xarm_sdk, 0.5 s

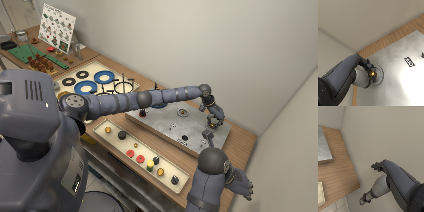R 608 -58 273, 0 0 -100, 100 0 0, 96, tips 15 -12 123, 21 106 124, 4 106 125, -13 107 122, -28 104 102. L 733 356 84, 0 0 -100, -90 43 0, 8, tips 16 -35 124, 24 -58 125, 6 -58 125, -10 -41 58, -21 -41 52. Base. Camera 323 -285 871, 10 70 -71, 99 -6 9
right.set_servo_cartesian([607.7, -58.2, 273.1, -179.9, 0.1, 90.0])
right.set_gripper_position(850)
right.move_thumb(15.0, -12.0, 123.1)
right.move_index(21.1, 105.6, 124.2)
right.move_middle(4.0, 106.3, 125.3)
right.move_ring(-12.5, 106.7, 121.6)
right.move_little(-28.1, 104.4, 102.2)
left.set_servo_cartesian([732.9, 356.4, 83.6, 179.9, -0.2, -115.3])
left.set_gripper_position(74)
left.move_thumb(15.8, -35.0, 123.6)
left.move_index(23.9, -58.5, 125.3)
left.move_middle(5.8, -58.4, 124.6)
left.move_ring(-9.6, -40.6, 57.8)
left.move_little(-21.4, -40.6, 52.1)
base.move(0.0, 0.0, 0.0)

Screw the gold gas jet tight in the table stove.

right.set_servo_cartesian([607.5, -58.7, 273.1, -179.9, 0.0, 90.0])
left.set_servo_cartesian([732.8, 356.0, 84.2, 180.0, 0.1, -126.9])
left.set_gripper_position(0)
left.move_thumb(15.3, -43.2, 121.2)
left.move_index(22.9, -52.3, 123.2)
left.move_middle(5.8, -53.8, 122.6)
left.move_ring(-10.6, -41.7, 56.6)
left.move_little(-21.5, -41.7, 50.9)
base.move(-0.1, 0.0, 0.0)
